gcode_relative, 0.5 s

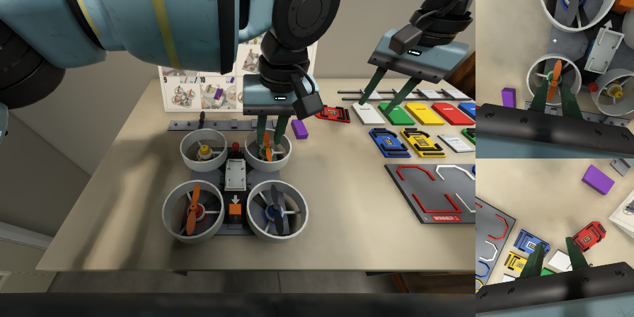R 553 -301 99, 0 1 -100, 70 72 1, 40. L 482 -64 65, 0 0 -100, 1 100 0, 24. Base. Head 0 52. Camera 229 0 318, 62 0 -79, 0 -100 0

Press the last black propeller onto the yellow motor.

T1 G91 G1 X10.3 Y81.3 Z-17.7 A-0.2 B-0.5 C27.5 S39.7
T2 G91 G1 X49.8 Y73.8 Z7.0 A0.0 B-0.1 C0.5 S23.7
